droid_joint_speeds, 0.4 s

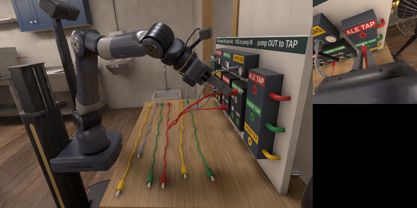R joints 35 29 59 33 52 -44, 631 -281 260, 77 -2 -64, -3 -100 0, 15. Torso joints 352. Base. Camera 490 -758 404, -10 94 -34, 99 7 -10

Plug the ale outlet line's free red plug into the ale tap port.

[-0.03, 0.18, -0.30, -0.06, 0.10, 0.09, 1.00, 0.000, 0.000, 0.000, 0.000]
